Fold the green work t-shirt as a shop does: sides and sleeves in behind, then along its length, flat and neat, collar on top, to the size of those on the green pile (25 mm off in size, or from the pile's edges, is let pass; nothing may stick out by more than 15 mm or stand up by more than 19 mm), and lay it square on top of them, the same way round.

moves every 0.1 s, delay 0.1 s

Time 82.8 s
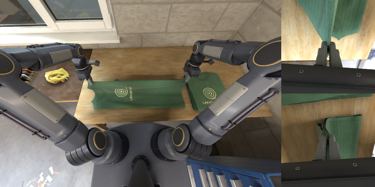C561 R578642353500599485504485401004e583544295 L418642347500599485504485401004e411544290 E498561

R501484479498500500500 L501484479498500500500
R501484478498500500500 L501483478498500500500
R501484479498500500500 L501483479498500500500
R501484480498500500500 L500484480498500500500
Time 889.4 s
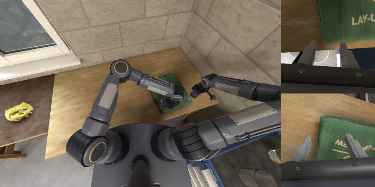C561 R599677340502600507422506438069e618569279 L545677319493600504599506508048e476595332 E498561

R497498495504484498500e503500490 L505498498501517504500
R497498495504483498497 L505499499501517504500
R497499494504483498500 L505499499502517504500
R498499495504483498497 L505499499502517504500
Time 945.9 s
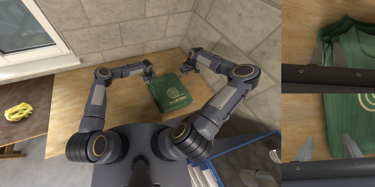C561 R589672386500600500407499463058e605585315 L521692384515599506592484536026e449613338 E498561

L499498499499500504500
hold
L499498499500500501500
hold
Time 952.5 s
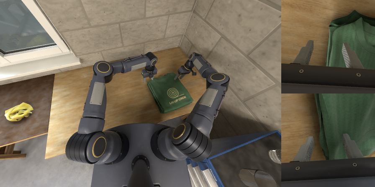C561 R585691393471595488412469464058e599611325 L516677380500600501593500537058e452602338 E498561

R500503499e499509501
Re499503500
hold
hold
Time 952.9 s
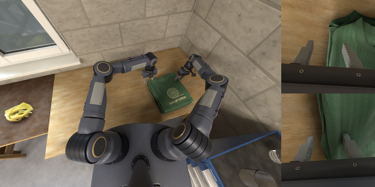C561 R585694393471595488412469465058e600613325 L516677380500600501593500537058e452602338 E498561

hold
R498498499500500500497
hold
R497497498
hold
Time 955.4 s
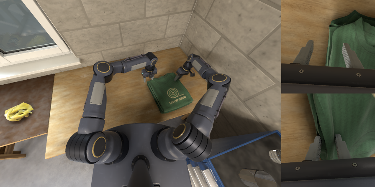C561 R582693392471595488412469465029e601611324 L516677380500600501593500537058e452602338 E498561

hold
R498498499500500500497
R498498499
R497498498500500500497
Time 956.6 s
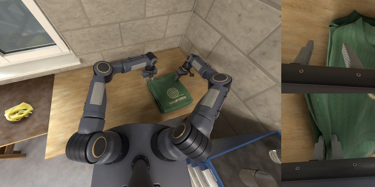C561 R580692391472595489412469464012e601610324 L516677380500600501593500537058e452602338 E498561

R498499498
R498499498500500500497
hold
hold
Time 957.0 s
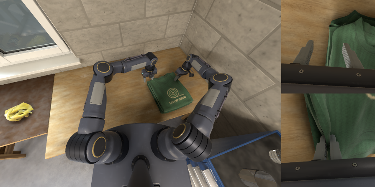C561 R580692391471595488412469465006e601610324 L516677380500600501593500537058e452602338 E498561

R499499499
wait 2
R498498498
R497497498
R496497498
R495497497
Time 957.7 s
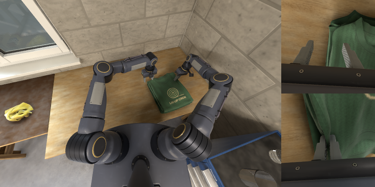C561 R579691391472595488412469465006e601609323 L516677380500600501593500537058e452602338 E498561

R496497497
R498497498
R499496499
R500494500
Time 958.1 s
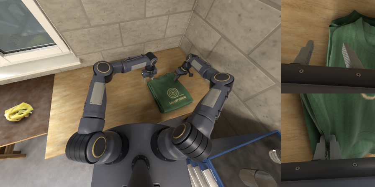C561 R578691390472595488412469465006e602608323 L516677380500600501593500537058e452602338 E498561

R502495500
R503497500
R503500500
R501501500
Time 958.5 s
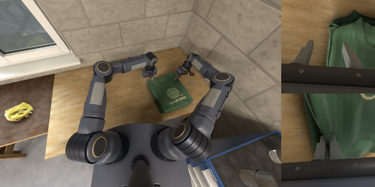C561 R580689391471595488412469464006e602608323 L516677380500600501593500537058e452602338 E498561

R499502499
R499502499
hold
hold
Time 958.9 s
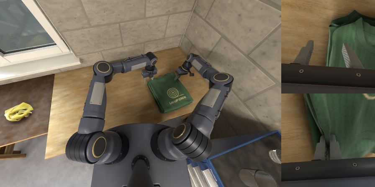C561 R580691391471595488412469465006e601609323 L516677380500600501593500537058e452602338 E498561

R499499499
hold
R499499499500500500540
R500500499500500500540
R501500500500500500540
R505500501501500497540
R508500503502500495540
R511500504503500494540
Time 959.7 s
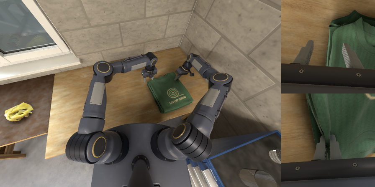C561 R581691391473596489411471464006e601609324 L516677380500600501593500537058e452602337 E498561

R512500504503500493540
R507497502503500493540
R501493500503500493535
R499487500503500493500
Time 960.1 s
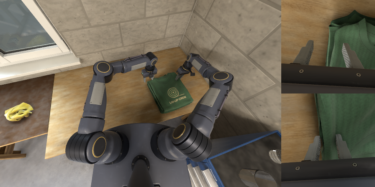C561 R585691393482598492409481463037e601606324 L516677380500600501593500537058e452602337 E498561

R498482501503500492500
R497478502504500491500e498482499
R497477504504500492500
R498478507502500494500
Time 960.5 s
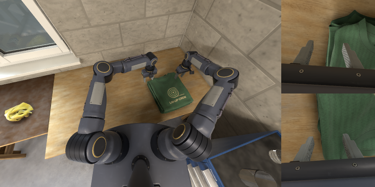C561 R585686394492600496408492463058e601598323 L516677380500600501593500537058e452602338 E498561

R499482508501500497500
R500488505
hold
hold
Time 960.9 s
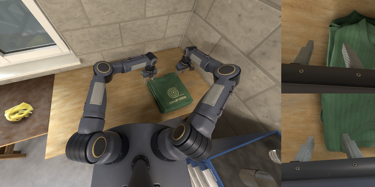C561 R585677397500600500407500463058e598594323 L516677380500600501593500537058e452602337 E498561

hold
L501504499500500499500
L503510499501500498500
L505515500502500496500
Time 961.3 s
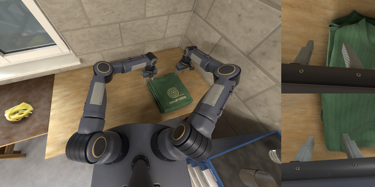C561 R585677397499600500407499463058e598594324 L517678380500600501593500537058e452603338 E498561

L505518501502500495500
R499499499 L504520501502500495500
L502519500502500496500
L501515499501500497500e498514501
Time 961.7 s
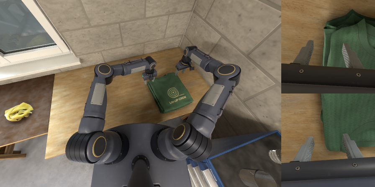C561 R585677397499600500407499463058e598594324 L519686381506600503593493537058e451607338 E498561

L501512499
L500508500501500499500
L499504499
L499502499
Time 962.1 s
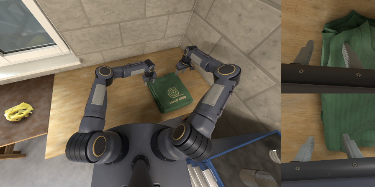C561 R585677397499600500407499463058e598594323 L520691381509599504592490537058e450611338 E498561

L499501499
hold
hold
L500499499500500500497
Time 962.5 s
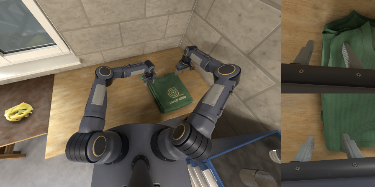C561 R585677397499600500407499463058e598594324 L520692381509599505592490537058e450611338 E498561

hold
L501499500
L501499500
L501499499500500500497
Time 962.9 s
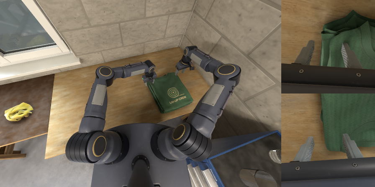C561 R585677397499600500407499463058e598594324 L520692381509599504592490537055e451612338 E498561

hold
L500499500500500500497
hold
L501499500500500500497
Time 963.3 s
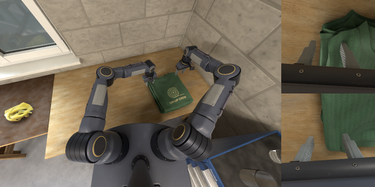C561 R585677397499600500407499463058e598594324 L521692381509599504592490537049e452612338 E498561

hold
L500499499500500500497
L500499499
L501500500500500500497
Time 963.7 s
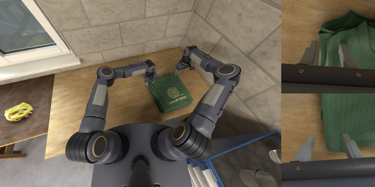C561 R585677397499600500407499463058e598594324 L521692381509600504592490537043e452612338 E498561

L501500500
L501499499501500500497
L500499499
L500499500500500500497
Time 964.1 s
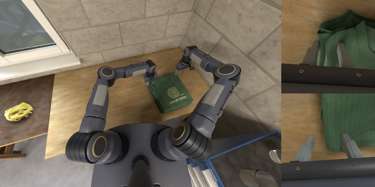C561 R585677397499600500407499463058e598594324 L522692382509599505593490537038e453612338 E498561

hold
L501499499500500500497
L501500499
L501500500500500500497
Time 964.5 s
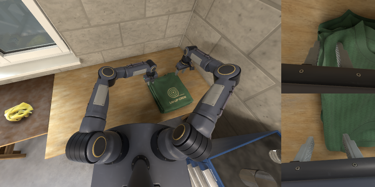C561 R585677397499600500407499463058e598594324 L523692382509600504593490537032e454612338 E498561

hold
L500499499500500499497
L501499499
L501499500500500500497
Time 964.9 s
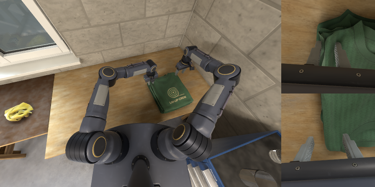C561 R585677397499600500407499463058e598594324 L523692382509599504592490537026e455612338 E498561

hold
L500500500500500500497
L501500500
L501499499501500500497
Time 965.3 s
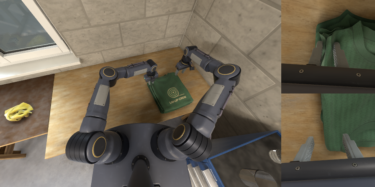C561 R585677397499600500407499463058e598594324 L524692383509600504592490537021e455612338 E498561

L501499499
L501499500500500500497
hold
L501500500500500499497
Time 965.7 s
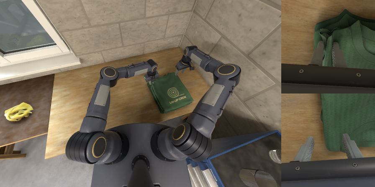C561 R585677397499600500407499463058e598594324 L524692383509600504592490537017e456612338 E498561

hold
L500499500500500500497
L500499500
L501500499500500500497
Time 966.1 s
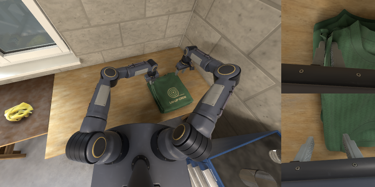C561 R585677397499600500407499463058e598594324 L525692383509599504592490537012e457613338 E498561

L501500499
L501499500501500500497
hold
hold
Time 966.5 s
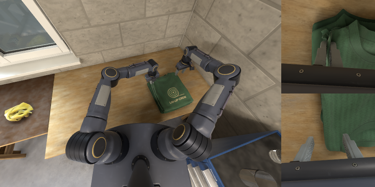C561 R585677397499600500407499463058e598594324 L526692383509599504592490537007e458613338 E498561

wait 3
L499498499
L499496499
L498495499
L497496498
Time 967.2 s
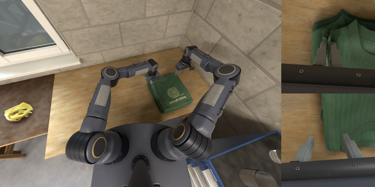C561 R585677397499600500407499463058e598594324 L526691383509599505592490537006e458612338 E498561

L496498497
L496499497
L496500498
L496500498
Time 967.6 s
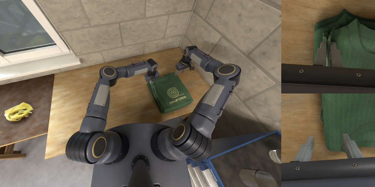C561 R585677397499600500407499463058e598594324 L524691383509599505592490537006e456611338 E498561

hold
hold
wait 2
L498500499499500502500
L497499498498500505500
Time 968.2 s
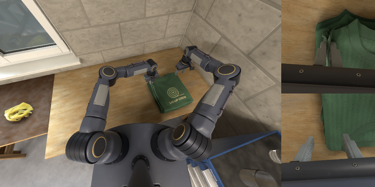C561 R585677397499600500407499463058e598594324 L524691382509599505592490537006e455611338 E498561

L497499498497500506500
L497499498497500507500
L497500498498500507500
L498500499498500506500
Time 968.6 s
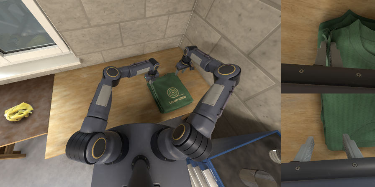C561 R585677397499600500407499463058e598594324 L523691382501600500593499537006e461611337 E498561

hold
hold
L498499499
hold
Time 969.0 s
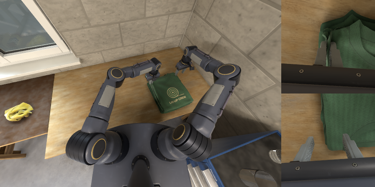C561 R585677397499600500407499463058e598594324 L523691382495600499593505537006e465612336 E498561

L499499499500500501500
hold
L499499498500500500500
hold
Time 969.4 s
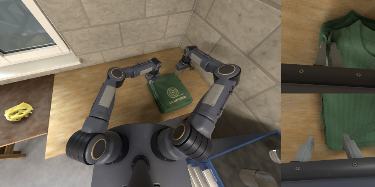C561 R585677397499600500407499463058e598594324 L523691382494600498593506537006e466612336 E498561

hold
hold
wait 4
L499500499499500502500
L499501499499500503500
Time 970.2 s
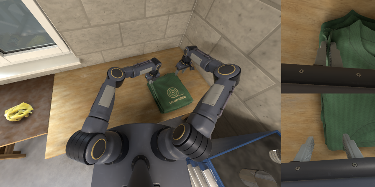C561 R585677397499600500407499463058e598594324 L523691382495600498593505537006e465612336 E498561

hold
L498499499500500501500
hold
hold
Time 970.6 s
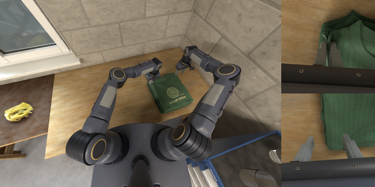C561 R585677397499600500407499463058e598594324 L522691382492600497593509537006e468612336 E498561

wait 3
L498499499500500501537
L497499498499500502500
L495499497499500502500
L492499496499500502500
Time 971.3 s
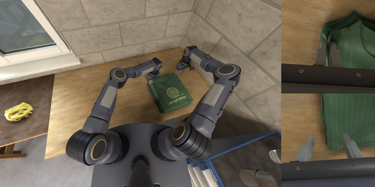C561 R585677397499600500407499463058e598594324 L522691382490599497592510537006e469613335 E498561

L490498495499500502500
L490498495499500502500e494502501
L494498497
L497499498
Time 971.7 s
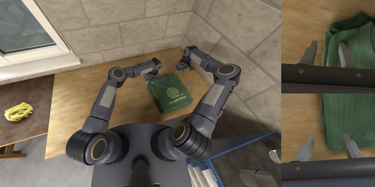C561 R585677397499600500407499463058e598594324 L519691380487599495592514537043e466612336 E498561

hold
hold
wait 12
R500501495499500503500
R501504491497500507500
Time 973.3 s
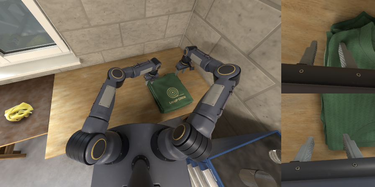C561 R585677397499600500407499463058e598594324 L518691380487599495592514537044e466612336 E498561

R502507489496500509500
R501508489496500510500
R501510489496500511500
R502510490496500511500
